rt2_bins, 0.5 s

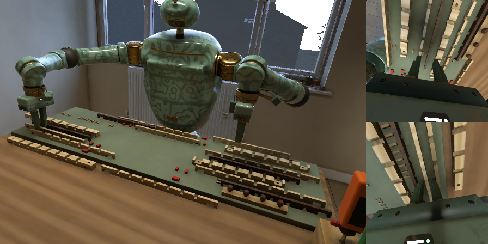R 606 -360 824, 0 0 -100, 100 0 0, 19. L 480 365 904, 0 0 -100, 100 0 0, 30. Base. Camera 1196 416 1231, -87 -30 -39, -36 93 8

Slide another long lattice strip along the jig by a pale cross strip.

0 141 195 148 128 128 128 218 128 128 128 128 128 128 185 128 128 128
